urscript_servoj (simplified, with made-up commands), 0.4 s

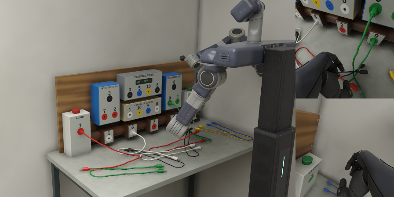R joints 12 112 -112 92 77 -115 158, 506 -183 319, 30 -29 -91, 8 -94 33, 13, tips 17 27 106, 17 67 107, 6 43 74, -10 40 66, -21 39 59. L joints 16 31 -78 102 3 -95 123, 426 -33 103, 14 -51 -85, -66 -68 30, 13, tips 17 -27 106, 17 -67 108, 6 -43 74, -10 -40 66, -22 -39 59. Torso joints 644. Base. Camera -933 1378 769, 75 -60 -26, -62 -78 1
right: servoj([0.2108, 1.9518, -1.9595, 1.6073, 1.3374, -2.0130, 2.7546])
right: rq_move(221)
right: set_thumb([0.017, 0.027, 0.106])
right: set_index([0.017, 0.067, 0.107])
right: set_middle([0.006, 0.043, 0.074])
right: set_ring([-0.010, 0.040, 0.066])
right: set_little([-0.021, 0.039, 0.059])
left: servoj([0.2831, 0.5403, -1.3566, 1.7829, 0.0482, -1.6522, 2.1424])
left: rq_move(221)
left: set_thumb([0.017, -0.027, 0.106])
left: set_index([0.017, -0.067, 0.108])
left: set_middle([0.006, -0.043, 0.074])
left: set_ring([-0.010, -0.040, 0.066])
left: set_little([-0.022, -0.039, 0.059])
set_torso([0.644])
set_base([0.000, 0.000, 0.0000])

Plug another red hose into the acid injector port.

right: servoj([0.2107, 1.9504, -1.9606, 1.6073, 1.3364, -2.0121, 2.7557])
right: rq_move(220)
right: set_middle([0.006, 0.044, 0.075])
left: servoj([0.4032, 0.5549, -1.4955, 1.8486, 0.0416, -1.5230, 1.9265])
left: rq_move(220)
left: set_index([0.017, -0.067, 0.107])
left: set_middle([0.006, -0.044, 0.074])
left: set_little([-0.021, -0.039, 0.059])
set_base([0.000, 0.000, -0.0002])
